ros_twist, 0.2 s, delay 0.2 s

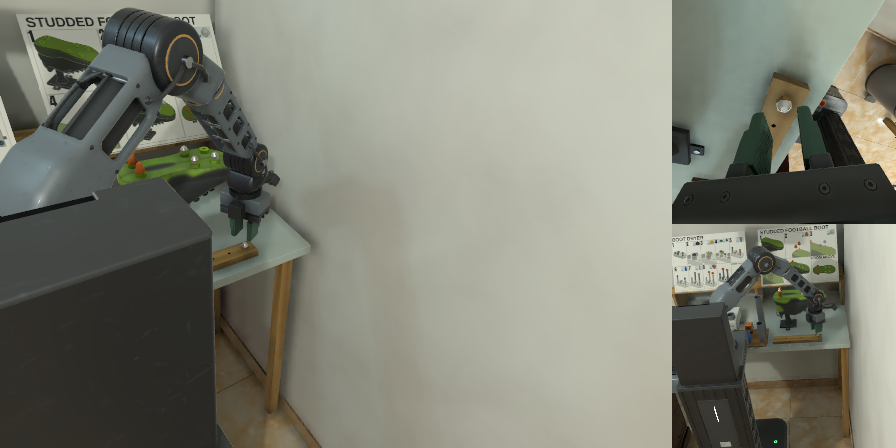R 268 -437 70, -1 0 -100, -87 -49 1, 28. Base. Camera -442 12 689, 57 -60 -57, -65 -75 14

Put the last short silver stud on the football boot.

twist: {linear: {x: 0.000, y: -0.001, z: -0.065}, angular: {x: 0.00, y: 0.00, z: 0.00}}
gripper: {position: 0.009}
cmd_vel: {linear: {x: 0.000, y: 0.000}, angular: {z: 0.00}}
